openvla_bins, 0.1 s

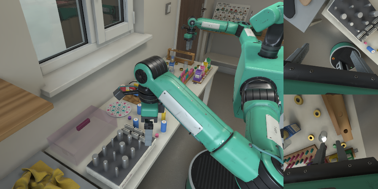R 382 -378 1662, 0 83 55, 71 -39 59, 27. L 22 110 669, -1 83 55, 3 -55 83, 110. Base. Camera 783, 0 -83 -56

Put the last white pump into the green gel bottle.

117 121 139 128 130 129 63 128 128 128 128 128 128 255 128 128 128
